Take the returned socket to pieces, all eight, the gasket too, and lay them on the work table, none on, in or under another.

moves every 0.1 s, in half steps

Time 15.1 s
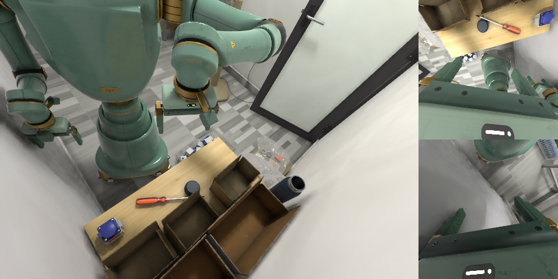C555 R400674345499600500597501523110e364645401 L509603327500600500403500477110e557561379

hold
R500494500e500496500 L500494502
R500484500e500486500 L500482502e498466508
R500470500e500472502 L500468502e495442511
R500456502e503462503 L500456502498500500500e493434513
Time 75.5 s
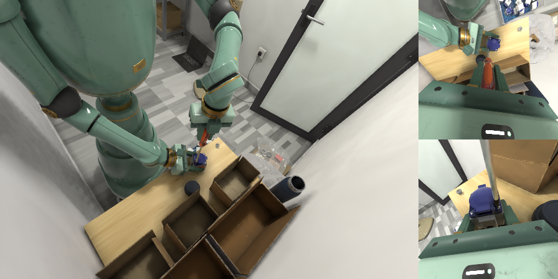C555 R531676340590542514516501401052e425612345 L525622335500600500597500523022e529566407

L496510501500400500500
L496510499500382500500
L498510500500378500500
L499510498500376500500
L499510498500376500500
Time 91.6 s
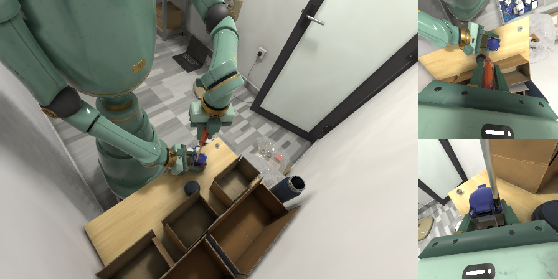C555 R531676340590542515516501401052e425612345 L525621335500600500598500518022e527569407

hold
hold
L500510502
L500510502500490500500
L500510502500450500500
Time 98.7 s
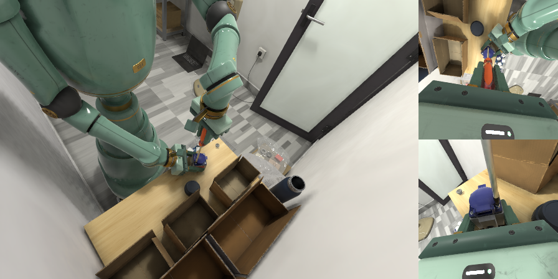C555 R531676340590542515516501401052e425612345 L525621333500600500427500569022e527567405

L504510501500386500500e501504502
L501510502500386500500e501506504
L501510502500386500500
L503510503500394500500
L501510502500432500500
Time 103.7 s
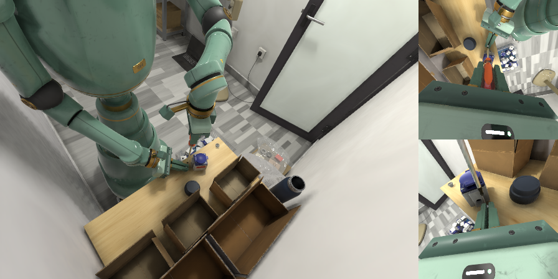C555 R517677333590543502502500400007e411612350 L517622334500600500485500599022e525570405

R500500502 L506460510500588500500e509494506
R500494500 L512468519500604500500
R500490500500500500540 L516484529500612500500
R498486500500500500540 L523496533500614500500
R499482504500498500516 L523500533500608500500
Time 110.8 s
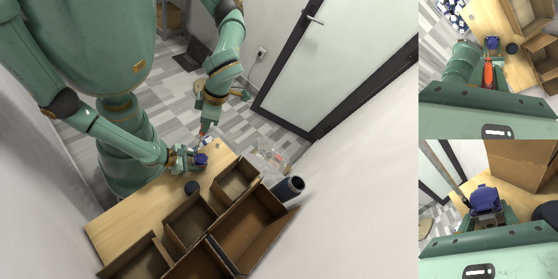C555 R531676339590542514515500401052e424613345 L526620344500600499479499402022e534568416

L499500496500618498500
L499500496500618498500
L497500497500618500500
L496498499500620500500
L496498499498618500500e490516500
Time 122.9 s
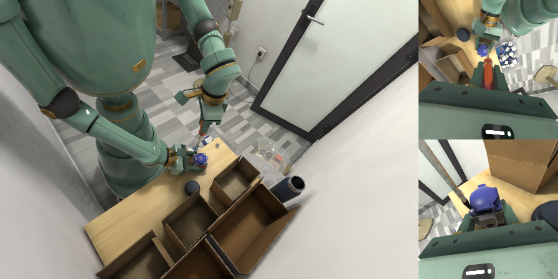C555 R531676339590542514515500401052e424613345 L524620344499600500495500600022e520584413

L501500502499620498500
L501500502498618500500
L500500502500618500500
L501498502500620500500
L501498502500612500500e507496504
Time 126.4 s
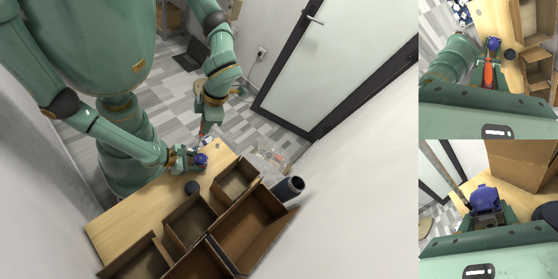C555 R531676340590542515516500401052e424613344 L525621344499600500525500403022e527578415

L501490502500478498500
L500488498500542498500
L501492496500592500500
L501498496500616500500e489510495
L500500498500620500500
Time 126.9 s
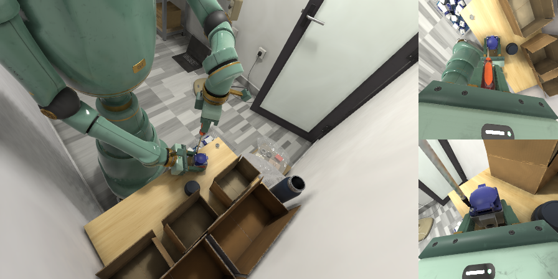C555 R531676339590542514515500401052e424613344 L525620344500600500480500402022e527578415

L499500498500618500500
L499500498498618500500e489510495
L497500497498618500500
L496500499500620500500
L498500500500620498500e489508495
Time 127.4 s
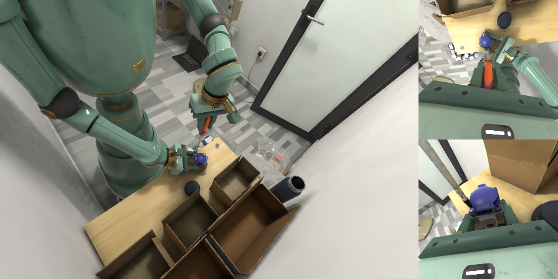C555 R531676339590542514515500401052e424613345 L525620343500600500403500475022e524580414

L498500500500618500500
L496498499498620500500
L496498501498618500500e490510498
L498500501500618498500
L498500501500618498500
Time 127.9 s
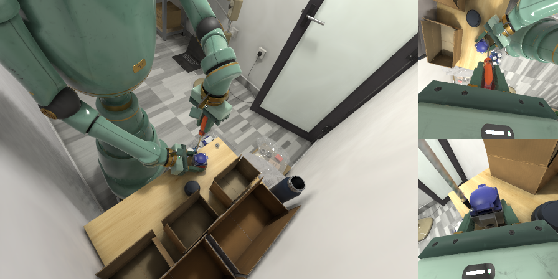C555 R531676339590542514515500401052e424612345 L524620343500600500434500575022e522582413

L500500502498620500500e492510500
L499500504498618500500
L499500504500618500500
L499500504500618500500e507496504
L500500502500618500500
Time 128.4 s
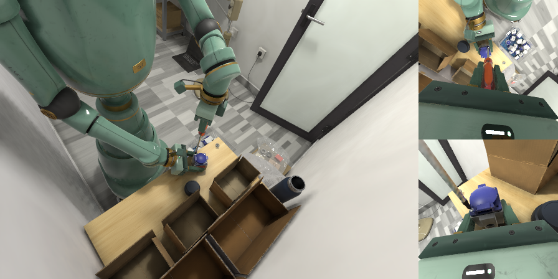C555 R531676339590542514515500401052e424613345 L524620344500600500539500592022e521583414

L503500503498620500500
L501498502498618500500
L501500502498610500500
L502502500500568500500
L500504500500524500500
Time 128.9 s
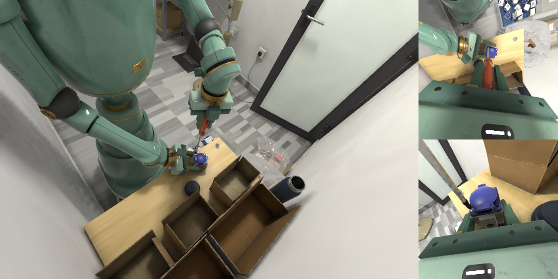C555 R531676339590542514515500401052e424613344 L524620345500600500598500521022e520584414

L500508500e490508500
L500514500e487512501
L500510500
hold
hold
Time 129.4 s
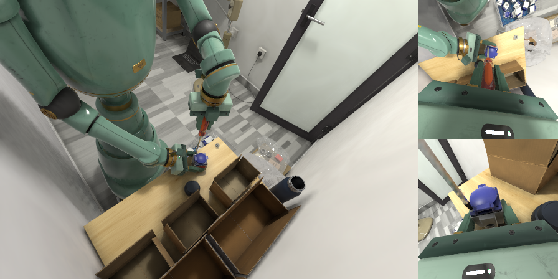C555 R531676339590542514515500401052e424613345 L524621344500600500598500519022e519585414

L500510500500450500500
L498510500500400500500e497504503
L498510500500380500500e495506503
L498510500500378500500e497504503
L499510498500378500500e500502502
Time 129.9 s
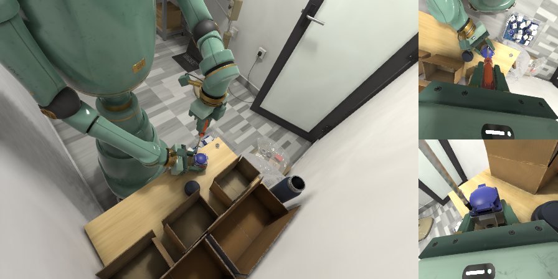C555 R531676339590542514516500401052e424612344 L524621344500600500556500583022e519584413

L500510498500376500500e500502502
L500510498500376500500e499504504
L500510498498378500500e501504504
L502510499498378500500e501502504
L502510499498376501500e499502504
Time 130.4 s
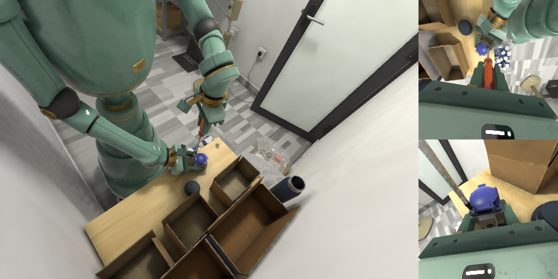C555 R531676339590542514516500401052e424613344 L524621343500600501451499587023e520583413

L504510499498376501500e499504506
L504510499498378500500e500504506
L504510501498376500500e502504507
L504510501498378500500e502506507
L504510501498378500500e502506507
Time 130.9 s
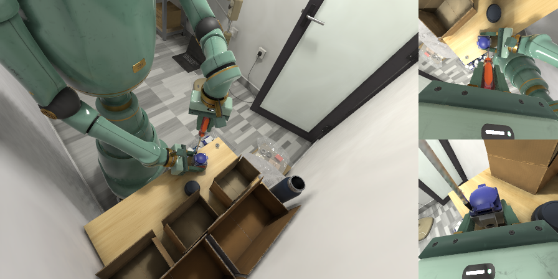C555 R531676339590542515516500401052e424612344 L525621343500600501400500494023e521582413

L504510501498376500500e502504507
L503510503498376500500e502504509
L503510505498376500500e502504509
L503510505500376500500e502504509
L501510504500376500500e502504507
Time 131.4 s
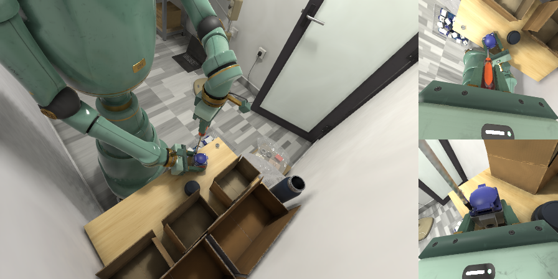C555 R531676339590542515516500401052e424612344 L525621344499600500461500408023e523581414

L501510504500376500500e502504507
L501508504500386500500e504502507
L501498504500428500500
L500490502500478498500
L500488498500542498500
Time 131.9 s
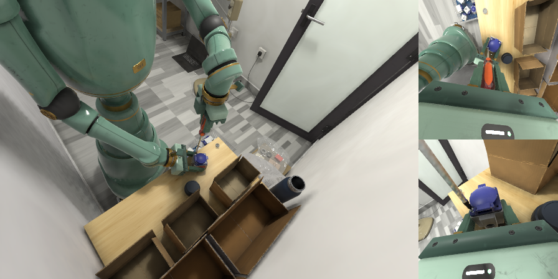C555 R531676339590542514516500401052e424613344 L525620344500600500535500406022e524581415

L500494498500592500500e493504494
L500498498500614500500
L499500496500618500500
L501500496500620500500e487506493
L500500498500618500500
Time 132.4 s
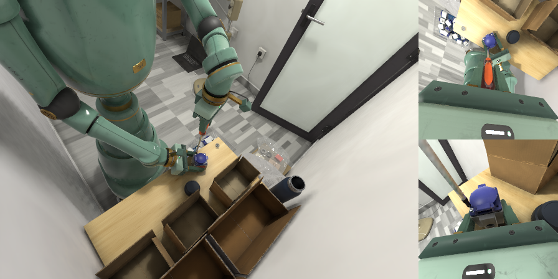C555 R531676339590542514515500401052e424613344 L525620343500600500440500420022e522582413

L497498497498618500500
L496500499498620500500e489508495
L496500499500620500500
L496500499500618498500
L498500500499620498500e508496502
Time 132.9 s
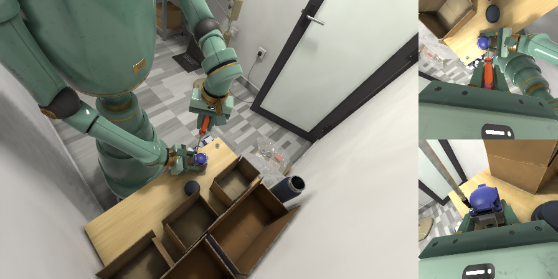C555 R531676339590542514515500401052e424612345 L525620343500600500402500518022e520583412

L498500501500620500500
L500498502500620500500
L498498501498618500500
L497500503498620500500
L499500504500618500500
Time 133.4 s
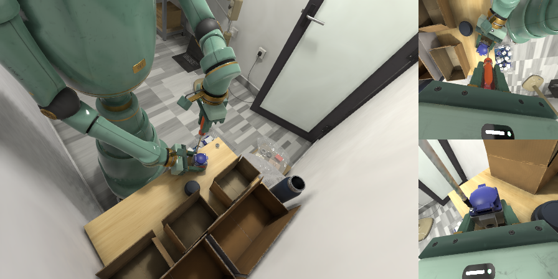C555 R531676339590542514515500401052e424613344 L524620343500600500474500596022e521583413

L499500504500618500500
L500500502500620500500
L501500502498618500500
L501500502498618500500e507496506
L501500502499618498500
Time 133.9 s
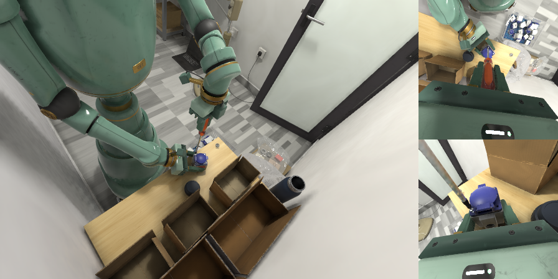C555 R531676339590542514515500401052e424613344 L524620344500600500575500567022e521584414

L501498502500612500500
L500500502500570500500
L500502500500526500500
L500510500
L500516500
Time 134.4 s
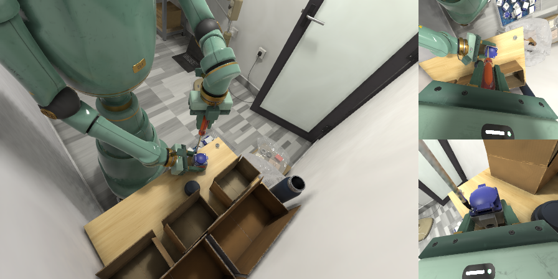C555 R531676339590542514515500401052e424612345 L524621344500600500598500519023e520584414

L500512500
hold
hold
L500510500500454500500
L498510500500406500500
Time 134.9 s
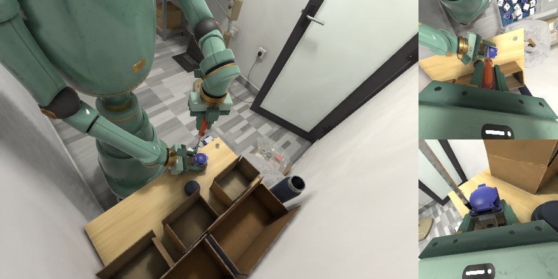C555 R531676339590542514515500401052e424612345 L524621344500600500595500530022e520584414

L498510500500386500500
L498510500500386500500e499504504
L500510498500386500500e498504501
L500510498500384500500e500502502
L500510498500384500500e499502504
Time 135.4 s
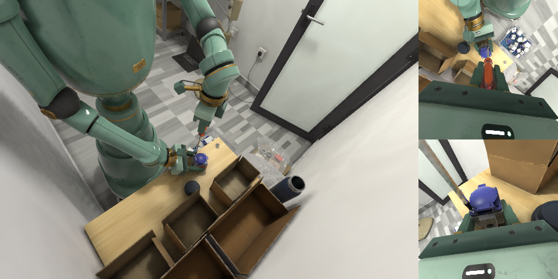C555 R531676339590542514516500401052e424613344 L524621344500600501523499597022e522582413

L500510498500384500500e499502504
L500510498500384500500e501502504
L502510499498386500500e501502504
L502510499498386500500e501502504
L504510499500386500500e501502504
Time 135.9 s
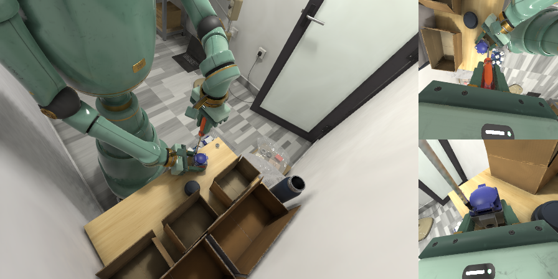C555 R531676339590542514516500401052e424612344 L524621343500600501427500569023e523581413

L504510499500386500500e503502505
L504510501498388500500e502502507
L503510503498386500500e502504509
L503510503498394500500
L502510500500432500500
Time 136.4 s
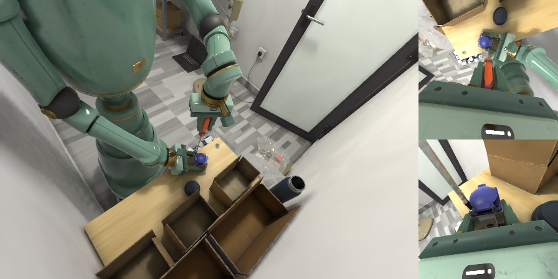C555 R531676339590542514515500401052e424612344 L525621343500600500403500474023e524580414

L502510500500474500500
hold
hold
L502498500
R500502500500500500523 L500486500
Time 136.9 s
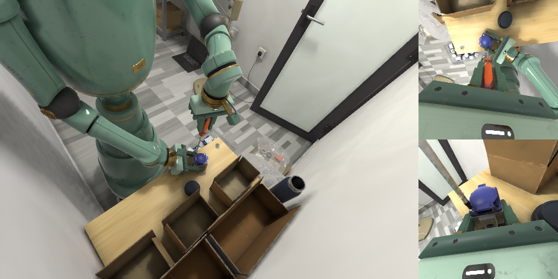C555 R531676339590542514515500401052e424613344 L525621343500600500407500463022e525579414

L500478500
R498500500 L498476500500504500500
R492496500 L490476491500518500500
R482494500 L479478478500536500500
R463492493 L468488465500558500500e474498463
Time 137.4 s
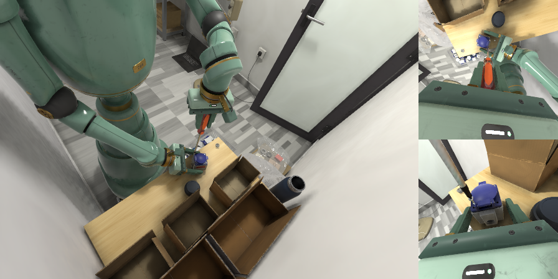C555 R529676339590542514515500401075e422613345 L522615340500600500402500482022e526576411

R445490488 L459498457500576500500e460506455
R444490486500504500500 L455508456498584500500e457506456
R455490483500510500500 L460514461499588498500e473492467
R462496472500520500500 L472528472499594498500e481498479
R464502462500526500460 L485540484498598500500
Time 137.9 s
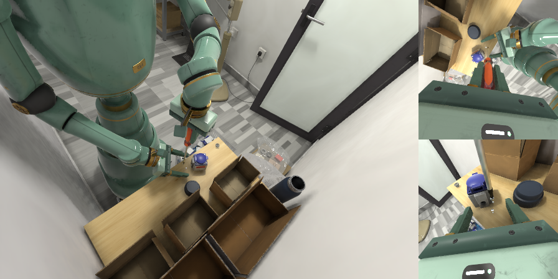C555 R515674333590543505505500400074e408612346 L513620330500600501420500560022e517576401

R473508468500522500460 L491548494498596501500
R484512480500514498465 L496550501498588500500
R494512492 L500540502498568500500
R499508498500502500500 L501526502498544500500
L500512502500522500500
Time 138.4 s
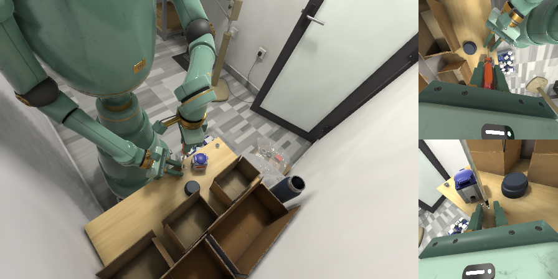C555 R512677329591542497496500400025e408611352 L512630330500600500471500596022e514580402

hold
L500498500
hold
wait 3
R500500500500500500476 L502500500
R500498500
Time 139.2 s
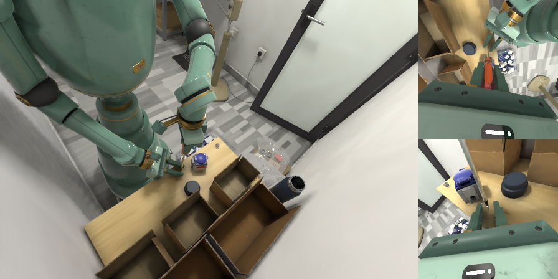C555 R512677329591542497496500400023e408611352 L512630330500600500472500596022e514580402

hold
L500498500
hold
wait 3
L500498500
L500488500
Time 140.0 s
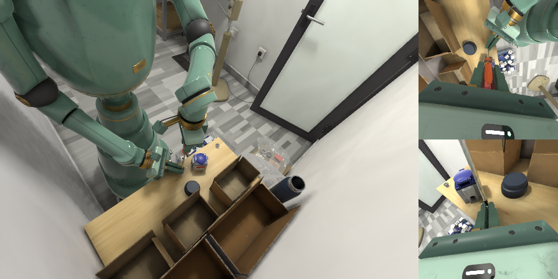C555 R512677329591542497496500400005e408612351 L512629330500600501471499596022e514580402

R500500502 L500478500
L500472500
L500472500
L500482502
hold
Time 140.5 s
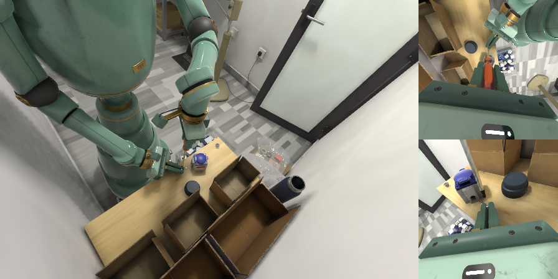C555 R512677330591542497496500400005e408611352 L512624330500600500471500596022e515578401

L500500500
hold
L500496500498502500500
R500500500 L500488502498516500500
R500502500500500500520 L500480502500534500500
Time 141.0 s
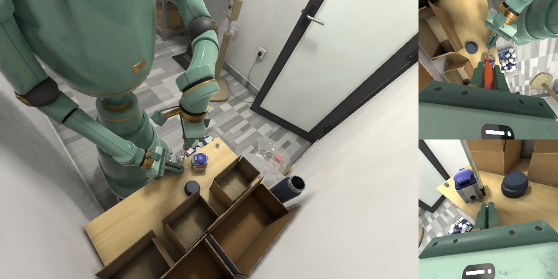C555 R512677330591542497496500400005e408611352 L512622330500600500479500598022e516578402

R500502500 L505466505500564500500
L515460514500592500500
R500498500 L534470527500604500500
R500492500500500500540e489500487 L554484540500610500500e524508535
R500484500500500500540 L564494549500612500500
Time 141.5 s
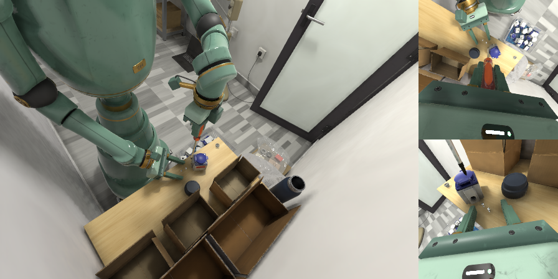C555 R512676329591542497496500400064e407611351 L521615337499600500563501577022e521576406

R500482502500498500516 L565500551500610498500
R509488515500490500500 L559506544500594498500
R518494527498482500500 L547512534500574500500
R525498533498476500500 L530514522500546500500
R526500535500474500500 L512512509500520500500
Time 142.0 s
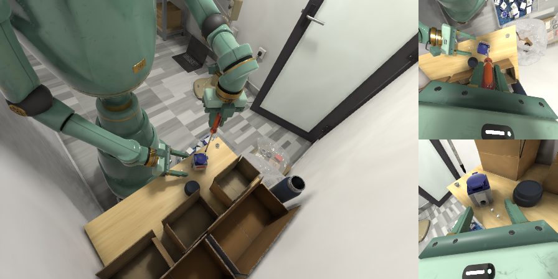C555 R517674335590542509510500401071e407612344 L534618346500600500598500521022e525580415

R527502525500482500500 L501508502
R530504514
R545506509
R555508510
R548508508
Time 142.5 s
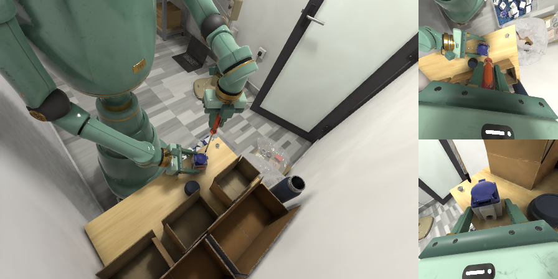C555 R528676339590542514516500401071e418613342 L534619346500600500598500520022e525580416

R532506506
R516504504
R506500501500500500460
R500500500500500500460
R498498500500500500460
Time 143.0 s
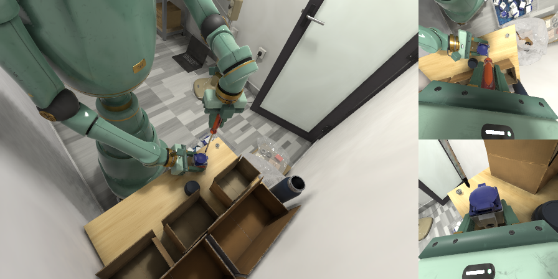C555 R531676339590542514516500401052e424613343 L534619346500600500598500520022e525580416

R498498500500500500490
R500500502500500500490
R500500502500500500490
hold
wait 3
L500502500
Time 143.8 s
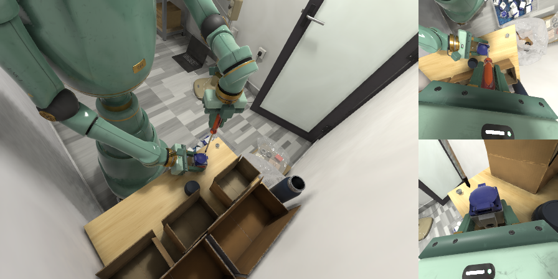C555 R531676340590542514516500401051e424613343 L534619346500600500598500520022e525580416

L498504500
L498508500
L498512500
L500514500
L500514500
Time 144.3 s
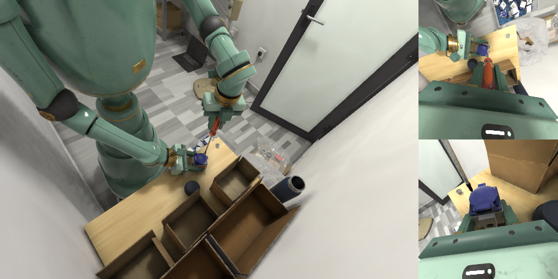C555 R531676340590542514516500401051e424613343 L534622346500600500598500520022e524582416

L500510500
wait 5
R500498500
hold
hold
L498508500498450500500e491510502
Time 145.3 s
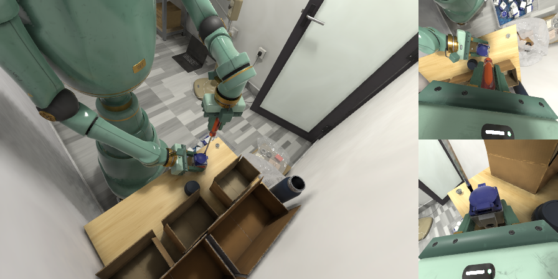C555 R531676340590542514516500401051e424613343 L534622346500600501598500520022e524582415

L496510499500400500500e489510501
L496510499500382500500e494508500
L497510497500378500500e495506503
L497510497498378500500e496506501
L499510498498378500500e495506503
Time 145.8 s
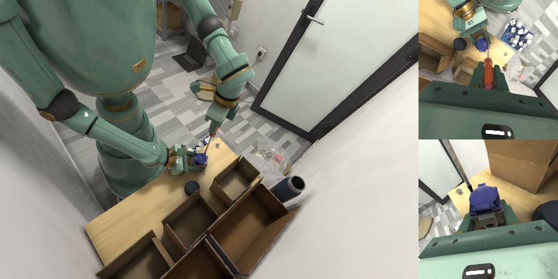C555 R531676340590542514516500401051e424613343 L533622345500600501535499594023e523582414

L499510498498376500500e495508503
L501510496498378501500e496508501
L501510496498380501500e495506503
L500510498498380500500e495506505
L500510498496376499500e497508505
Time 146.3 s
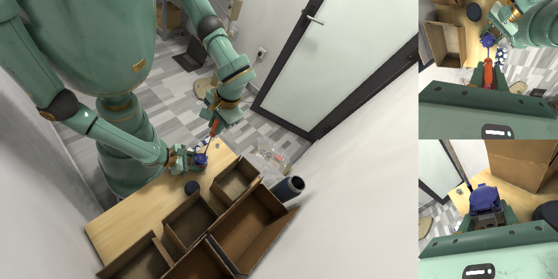C555 R531676340590542514516500401051e424612343 L534622344500600502431499573023e522581413

L502510499496378499500e497510505
L504510499496378499500e497510505
L504510499496378499500e496510507
L504508501496378499500e496510507
L503508503499376498500e496510509
